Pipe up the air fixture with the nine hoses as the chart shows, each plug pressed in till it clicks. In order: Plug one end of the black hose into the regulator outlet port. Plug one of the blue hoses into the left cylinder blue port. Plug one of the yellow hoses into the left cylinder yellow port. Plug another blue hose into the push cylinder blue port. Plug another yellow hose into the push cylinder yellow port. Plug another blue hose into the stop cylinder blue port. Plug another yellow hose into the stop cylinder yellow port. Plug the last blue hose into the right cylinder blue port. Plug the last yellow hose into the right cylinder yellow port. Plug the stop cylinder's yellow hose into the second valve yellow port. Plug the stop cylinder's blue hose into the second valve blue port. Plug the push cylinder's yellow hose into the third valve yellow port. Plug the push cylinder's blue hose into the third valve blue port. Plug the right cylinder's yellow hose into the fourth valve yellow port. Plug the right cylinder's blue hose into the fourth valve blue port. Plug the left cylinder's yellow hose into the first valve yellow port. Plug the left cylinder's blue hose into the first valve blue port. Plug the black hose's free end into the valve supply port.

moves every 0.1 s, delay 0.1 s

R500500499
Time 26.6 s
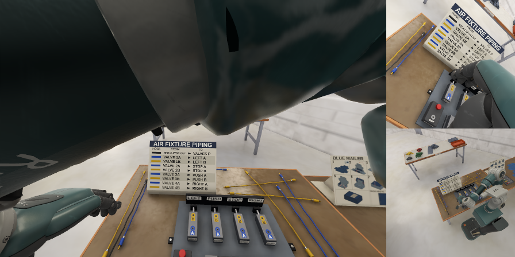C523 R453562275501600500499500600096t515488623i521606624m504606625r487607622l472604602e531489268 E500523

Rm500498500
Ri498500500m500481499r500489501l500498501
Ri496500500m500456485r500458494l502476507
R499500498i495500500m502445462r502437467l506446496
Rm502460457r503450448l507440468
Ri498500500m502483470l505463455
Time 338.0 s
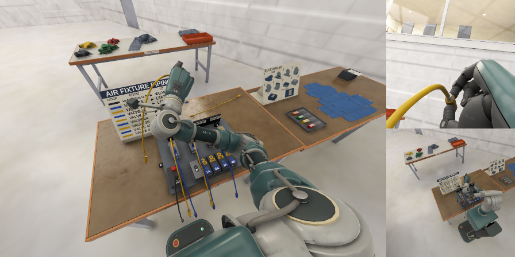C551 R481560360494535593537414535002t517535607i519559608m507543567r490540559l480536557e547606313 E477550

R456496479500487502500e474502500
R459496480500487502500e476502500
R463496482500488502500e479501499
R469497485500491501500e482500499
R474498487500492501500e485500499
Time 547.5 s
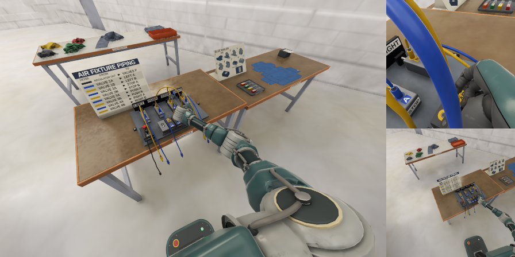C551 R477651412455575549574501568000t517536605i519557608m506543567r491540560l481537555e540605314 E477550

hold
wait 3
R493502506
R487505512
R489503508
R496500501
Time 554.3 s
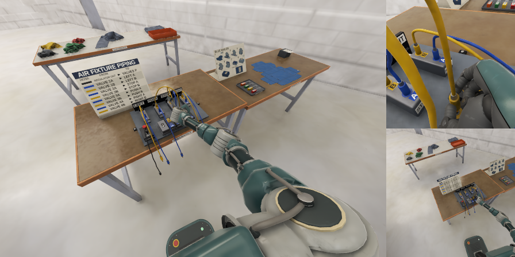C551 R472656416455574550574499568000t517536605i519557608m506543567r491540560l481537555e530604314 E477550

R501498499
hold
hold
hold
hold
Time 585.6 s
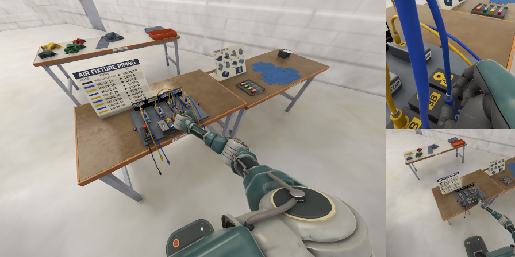C551 R481660406464580548573493568002t521533607i518557608m506543566r490540560l481536557e540612310 E477550

R501517499
R501514499
R501517499
R501518499
R501519499l499500500
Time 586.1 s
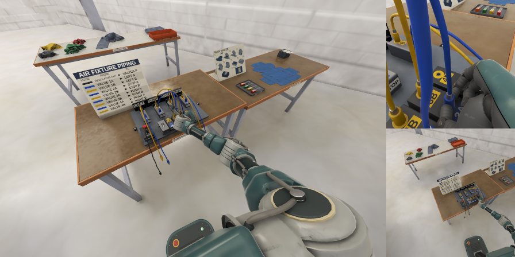C550 R481661407465580549574492567002t521533606i518558608m506543566r490540560l481536557e538612310 E477550

R501520499
hold
hold
hold
R501509498498500499500t499513493i503486492
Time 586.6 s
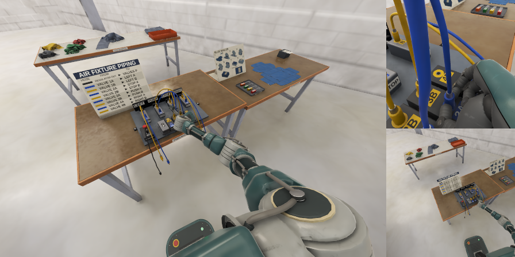C550 R481662407464580549574492567002t523533606i518558607m506543566r490540560l479536557e538612310 E477550

R501503498t499500500i500499500
R500501498t500499500i500501500
R500500498t500498500i500502500
R500499497t500497500i500502500
R502498496t500497501i500503500
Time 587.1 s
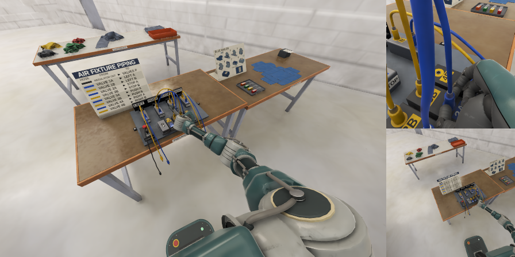C551 R481662405465581547573492567005t523531606i518559607m506543566r490540560l479536557e539612308 E477550

R505496492t498493500i499508500m500500503r500500502l500501501
R509493487t496496500m500500505r500501503l500502502
R514483480t496498499m500500506r500500504
R519473474500500501500t497500500r500500504l500502502e537500492
R520469469500500503500t498500500m500501503r500500502l500501501e541497491
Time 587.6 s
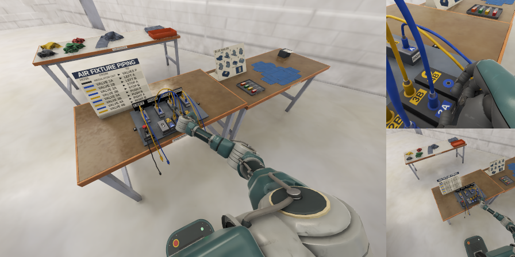C551 R487657398465581547574492567014t519526606i517567607m506543572r490540563l479538559e547614305 E477550

R519469467499500504500r500500502
R519471467498500504500
R521474468497500503500
R528484472494501499500
R535495477490502496500e530487495
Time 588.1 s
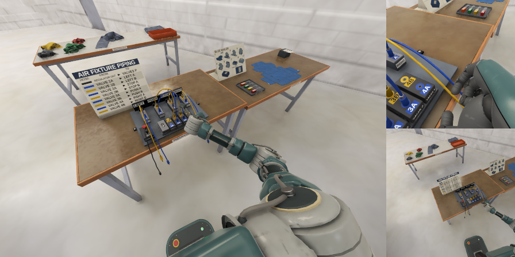C551 R498642382460580545574499567015t517526606i517568607m506544574r490540566l479539559e567612300 E477550

R537506483487503493500e525485498
R537513489486503491500
R537517491486502490500
R536518491486502491500
R534524491487503492500
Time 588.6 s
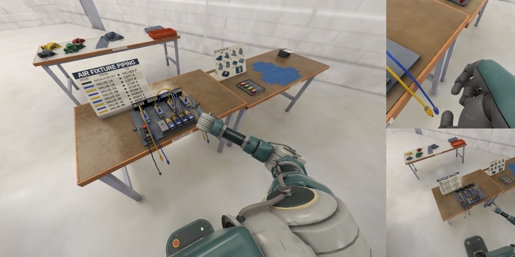C551 R519648374475593526577503564015t517526606i517568607m506544574r490540566l479539559e579606298 E477550

R529531492489503492500
R518539494493501494500
R508544496e495509495
R502547499499500499500e491511496
R499546502
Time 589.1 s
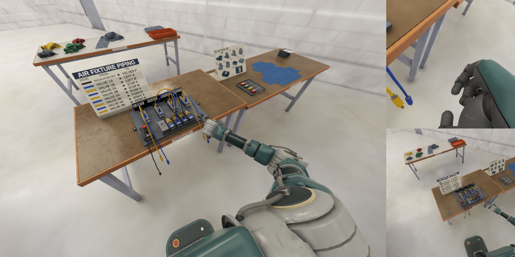C551 R530668371485598513579504561015t517526606i517568607m506544574r490540566l479539559e580607295 E477550

R495546506
R493542508
R495525505
R498507501
hold
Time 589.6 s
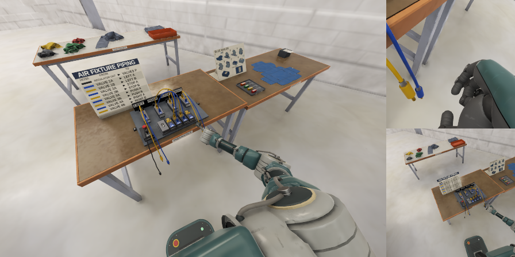C551 R528688374485598512579505561015t517526606i517568607m506544574r490540566l479539559e571614294 E477550

hold
hold
hold
R491502512493500497500
R483506524486500495500
R476510529486499496500
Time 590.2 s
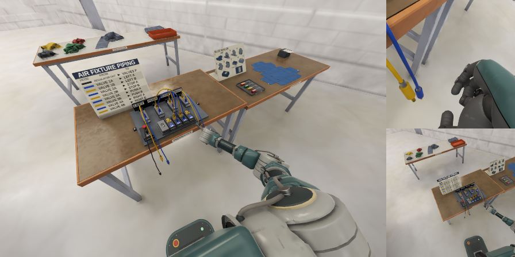C551 R527688376487599509579505561015t517526606i517568607m506544574r490540566l479539559e567615297 E477550

R478513525491499497500
R487508514496500498500
R496501503
hold
hold
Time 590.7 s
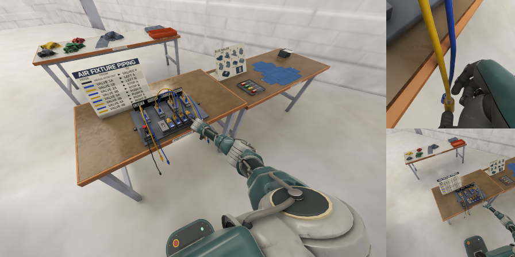C551 R519693386492599494579511560015t517526606i517568607m506544574r490540566l479539559e546612307 E477550

hold
hold
hold
R499499498
hold
hold
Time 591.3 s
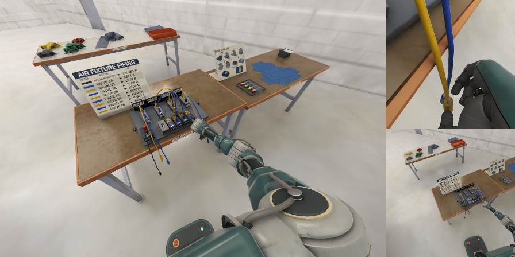C551 R519693386492599494579510560015t517526606i517568607m506544574r490540566l479539559e546612307 E477550

R497500500t500503500i500498500
R495500502t500505500i500495500
hold
Rt500503500i500495500
Ri501495500
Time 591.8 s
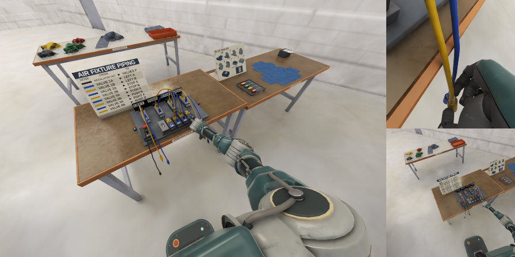C551 R518693387492599494579510560008t517530606i518564608m506544574r490540566l479539559e544612308 E477550

Rt500502500i501495500
Rt500502500i501495500
Rt500503500i500495500
Rt501508496i501492496m500500499r500500499l500501499
Rt502516491i503485490m500500497r500500497l501500497
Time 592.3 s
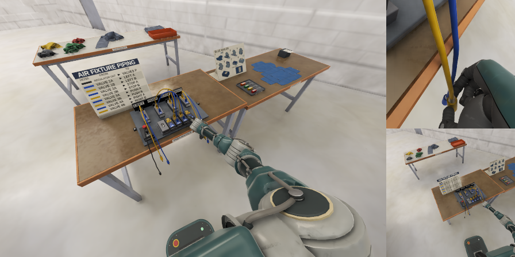C551 R518693387492599494579510560004t517532607i518558609m506544574r490540566l479539559e544612308 E477550

Rt503523486i505478484l501500497
Rt503523486m500500497r500500497l501500497
Ri505477483m500500497r500500497l501500497
Rt503524484m500500497
Rt503525484i505476482m500500497r500500497l500500498
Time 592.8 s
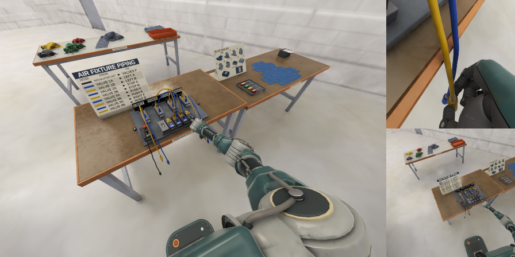C551 R518693387492599494579510560002t518534606i519558609m506544569r491540561l479539555e544612308 E477550

Rt503525483i505475481m500500497l500500498
Rm500500497r499501497l500501498
Rt503520488i504482486m500501498
R501499498t503519488i504483487m500500498l500501499
Rt502516490i503485489r500501498l500501499
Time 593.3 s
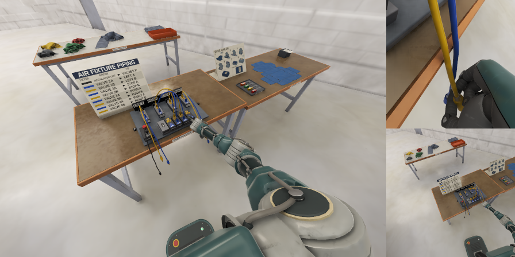C551 R518693387492599494579510560000t518541604i520550607m506545563r490541557l479540552e544612308 E477550

R500499499t503516490
Rt503517490r500501499l500501499
Rr500502500
hold
Ri504484488
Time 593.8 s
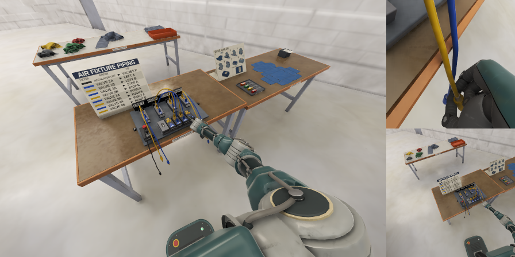C551 R518693387492599494579510560000t517541605i520550607m506545562r490542556l478542551e544612308 E477550

hold
Rt502511493i502490492m500500502r500499501l500500501
Rt501498499i500505498m500499504r500498504l501499503
Rt500488502i498516500m500499507r500499506l501498507
Rt500487500i498517500m500499507r500499505l500498505
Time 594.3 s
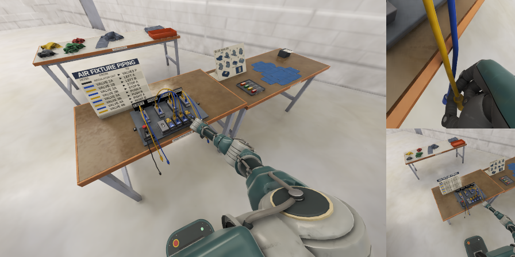C551 R518693387492599494579510560000t518540605i519553607m506545563r490541559l479541553e544612308 E477550

Rt499486502i497514500m500499506r500500502
Rt500494501i499506500m500500507r500500502l500500502
Ri500501500m500500505
Rr500500502
Ri500498500r500500502l500500501
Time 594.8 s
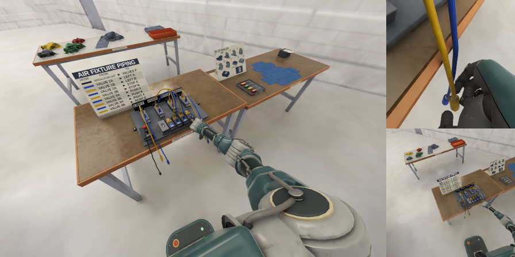C551 R518693387492599494579510560015t517526607i517569607m506544574r490541564l478539558e544612308 E477550

hold
Rr500499501
R500498498r500499501l501500501
R505493492
R512487486e529501493
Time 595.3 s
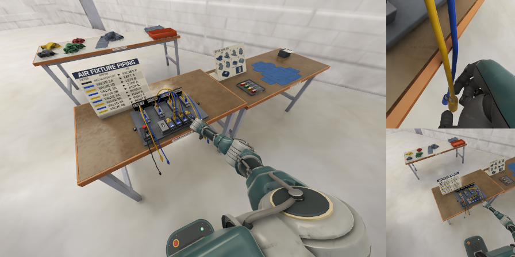C551 R518693386492599494579510560015t518526607i517568608m506544575r490540566l479539560e544612307 E477550

R516484482501499500500e535500491
R515485482e531499491
R508490488501500500500
R502496495
hold
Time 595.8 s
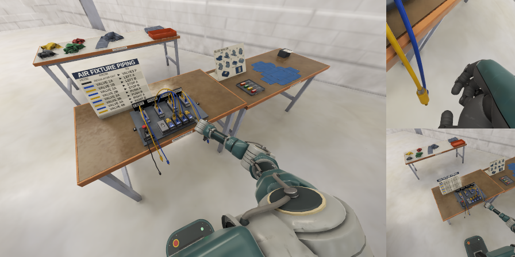C551 R524686380492600496579509561015t518526607i517568608m506544575r490540566l479539560e559612303 E477550

hold
hold
R495508506499500500500
R490516514498500500500
R488515515
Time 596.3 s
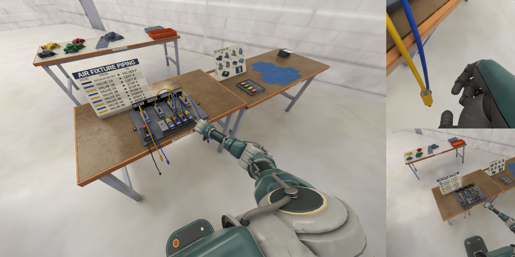C551 R523689382491599494579510560015t518526607i517568608m506544575r490540566l479539560e557613304 E477550

R491510510499500499500
R495505504
hold
hold
R499500500t500503499i500497500
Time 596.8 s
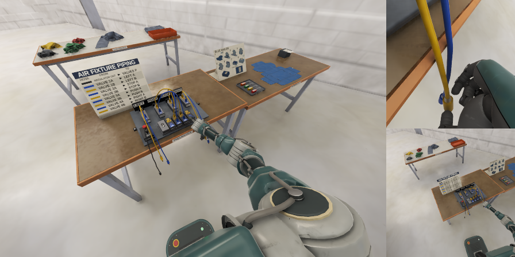C551 R520693386492599493579511560015t518526607i517568608m506544575r490540566l479539560e546612307 E477550

R498502502t500505499i501495500
hold
Rt500503500i501495500
R500499499i500495500
Rt500501500i500495500
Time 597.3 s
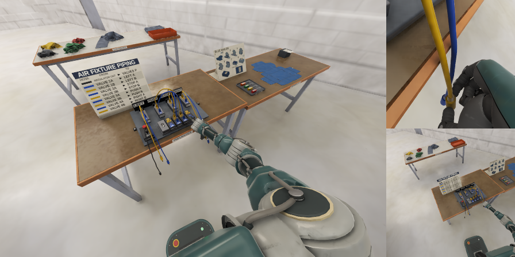C551 R520694387492599493579510560007t518531606i518562608m506544575r490540566l479539560e545612308 E477550

Rt500502500i500495500
Rt500500499i500499500
Rt501509496i502492495m500500498r500500498l500500498
Rt502518490i504484488m500500497r500500497
Rt503524486i505479484m500500497l500500497
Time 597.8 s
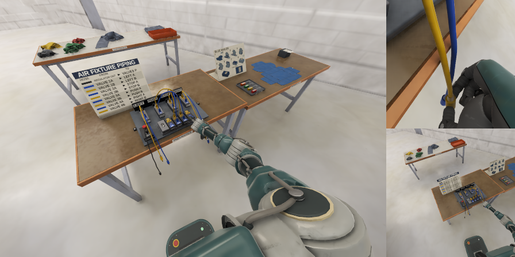C551 R520694387492599493579510560003t518533606i519558608m506544573r490540565l479539559e545612308 E477550

Rt503523486m500500497r500500497
Rt503524484i505477483m500500497r500500497l501500497
Rt503524484m500500497r500500497
Rt503524484i505477484m500500497r500500497l501501498
Rl502497502
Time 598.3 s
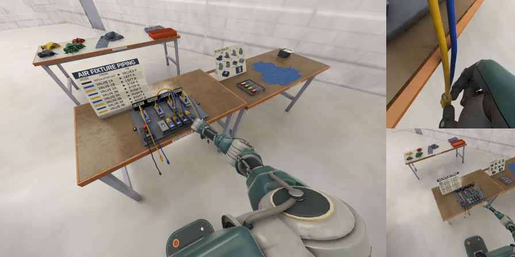C551 R520694387492599493579510560001t518534607i519557607m506544568r491540561l479539555e545612308 E477550

Rt503524483m500500498
hold
Ri505478482
hold
hold
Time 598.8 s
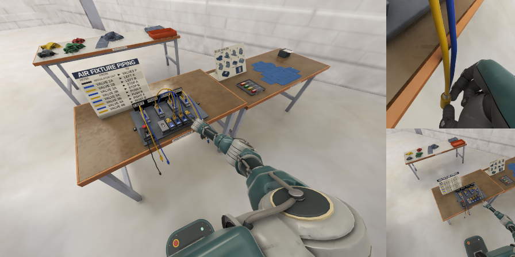C551 R520694387492599493579510560000t518537606i519554607m506544566r491540560l481536557e545612308 E477550

hold
hold
hold
hold
Rt500502499i501496497m500500508r499500506l499503503
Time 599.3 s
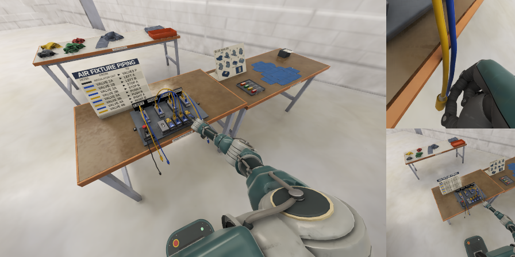C551 R520694387492599493579510560000t519541604i520550605m506544566r491540560l481536557e545612308 E477550

Rt499488503i498514504
Rt499486501i498519503r499501504l499502502
Rt499486502i497517503r500500502
Rr500500501
Ri499502500
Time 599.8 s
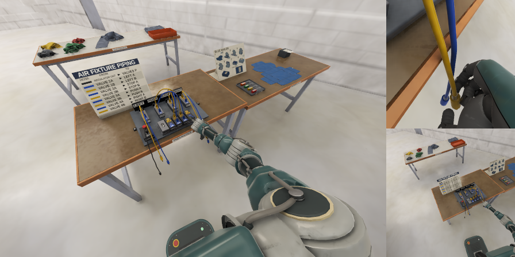C551 R520694387492599493579510560014t517527606i518568608m506544574r490540565l479539560e545612308 E477550

hold
Ri500499500
Rt500501500
hold
R500498498
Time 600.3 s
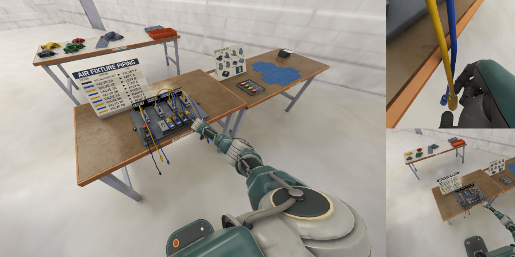C551 R520694387492599493579510560015t517525606i517568608m506544574r490540566l479539560e545612308 E477550

R505492492
R511485485
R515482482501500501500
R514484483
R508490489
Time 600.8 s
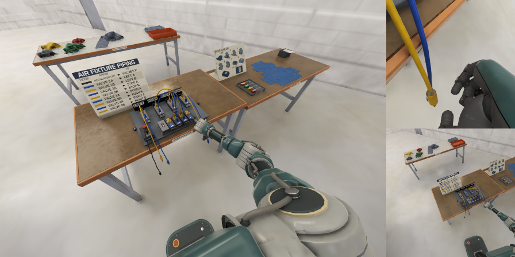C551 R525688381492599494579510560015t517526606i517568608m506544574r490540566l479539560e555613305 E477550

hold
hold
hold
R495507507500499498500
R490514515
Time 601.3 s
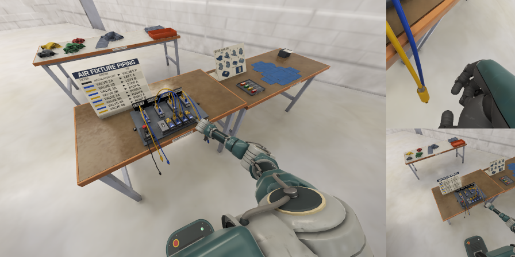C551 R526687380492599494579510561015t517526606i517568608m506544574r490540566l479539560e559613303 E477550

R487514515501500498500
R489510511
R494505505
hold
hold
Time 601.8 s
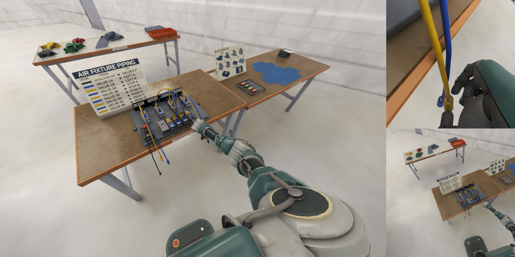C551 R521693386494600494579508561015t517526606i517568608m506544574r490540566l479539560e547612307 E477550

hold
R499502501t500502500i500497500
R499504502t500504500i500495500
R499503501i500495500
R500500500t500503500i501495500
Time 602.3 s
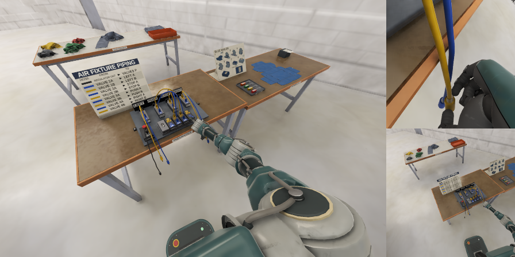C551 R521694387494600494579508561011t517528606i517565608m506544574r490540566l479539560e545612308 E477550

Rt500502500i501495500
Rt500502500i501495500
Rt500503500i500495500
Rt500501500
Rt501508496i502491495m500500499r500500499l500500499
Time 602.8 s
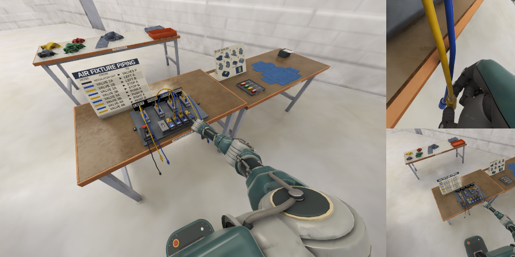C551 R521695388494600495579508561004t517532607i518559609m506544574r490540566l479539560e544612308 E477550

Rt502517490i504484488m500500497r500500497l500500497
Rt503524485i505478482l501500497
Rm500500497r500500497
Rt503523486i505477483m500500497r500500497l501501497
Rt502519490i504480487m500500497
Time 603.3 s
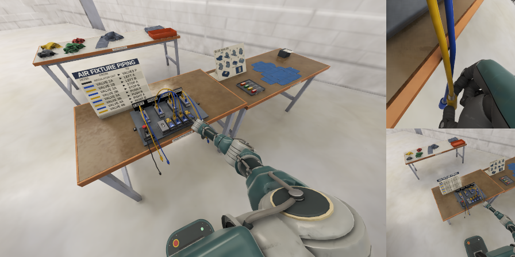C551 R521695388494600495579508561002t518534606i519558608m507544570r490540562l479539557e544612308 E477550

Rt501514493i503484490m500500497r500500497l500500498
Rt501512494i503485491l502497502
hold
Rm500500499r500501499
Rl501499501
R499499499
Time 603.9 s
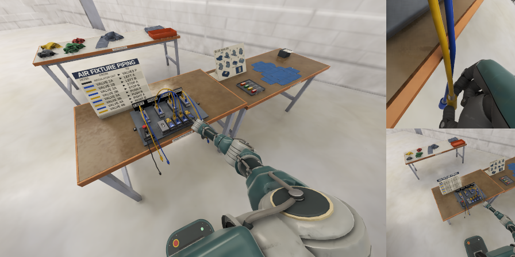C551 R521695388494600495579508561002t518534606i518558609m507544566r490540559l480537556e544612308 E477550

hold
hold
hold
hold
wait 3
R502478494e521497499
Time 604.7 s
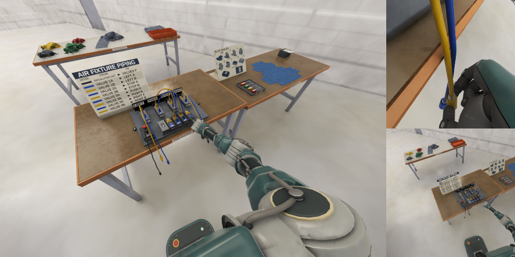C551 R521695388494600495579508561002t518534606i518558609m507544566r490540559l480536557e544612308 E477550

R504457490502500501500e540495496
R504448490504499503500e543493494
R501448491506499505500e537492493
R496448494510499507500e533492493
R493449497512499508500e529491493
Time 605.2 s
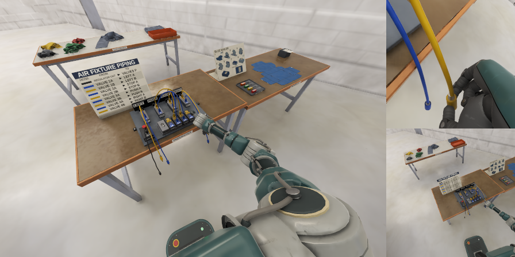C551 R522675384490600500578507562002t518534606i518558609m507544566r490540559l480536557e561609305 E477550

R491450499513498508500e525492494
R488450502514498509500e519492496
R482457510514499509500e507495501
R475465519513499509500
R469476527511499508500
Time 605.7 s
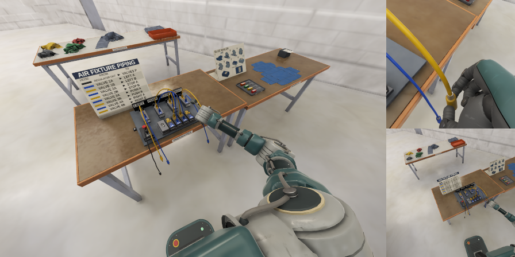C551 R516649387474594524576504565002t518534606i518558609m507544566r490540559l480536557e572605304 E477550

R467485532510499506500
R466490533509499506500
R467493533509499506500e467498514
R469501534508499505500e464497514
R470510534506499503500e459496514
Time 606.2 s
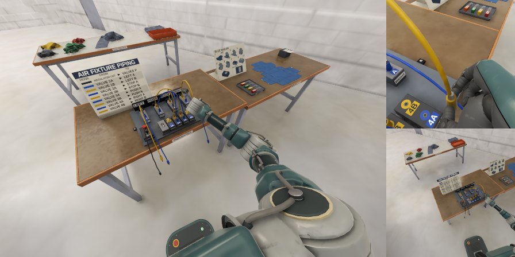C551 R498641405462584539574502567002t518534606i518558609m507544566r490540559l480536557e557606310 E477550

R474523532504500502500e456495513
R479528528
R488520516
hold
hold
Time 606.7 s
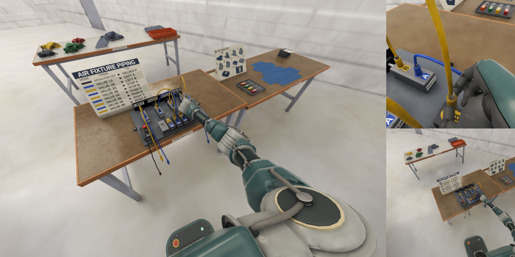C551 R486650420459580543573501568002t518534606i518558609m507544566r490541559l480536557e537603315 E477550

R502500497
hold
hold
R498500499
hold
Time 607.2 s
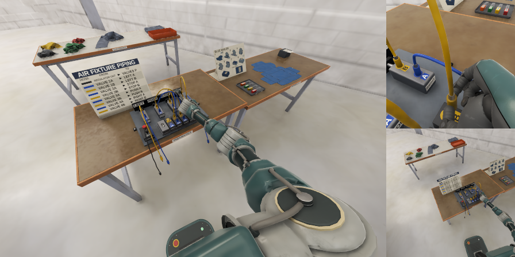C551 R486651421459580544574501568002t518534606i518558609m507544566r490541559l480536557e537603315 E477550

hold
hold
R496509502504500499500
R493517505507500498500
R493514503505500498500
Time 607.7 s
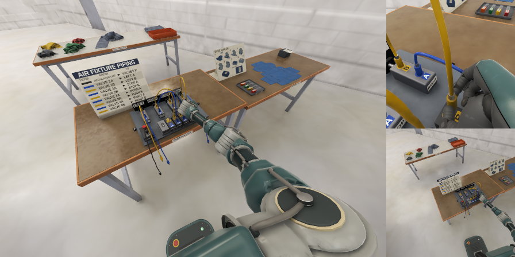C551 R484654422460579547574497568002t518534606i518558609m507544566r490541559l480536557e535604315 E477550

hold
R500499498
hold
hold
hold
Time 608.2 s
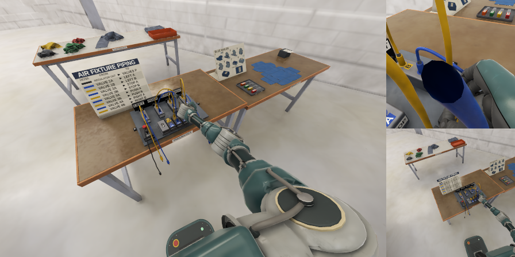C551 R484656423461578549574494567002t518534606i518558609m507544566r490541559l480536557e532604315 E477550

hold
R500500499
R500503499499500500500
R500505499498500500500
R500505498
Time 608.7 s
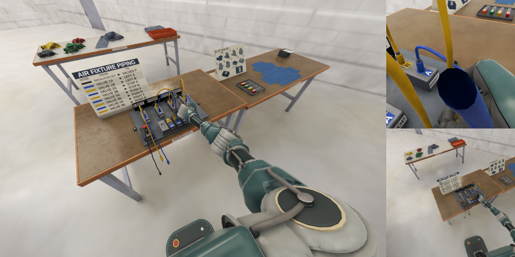C551 R484657423461578548574495567002t518534606i518558609m507544566r490541559l480536557e531604315 E477550

R500505498
R500505498
R500506498
R501506497
R501506497
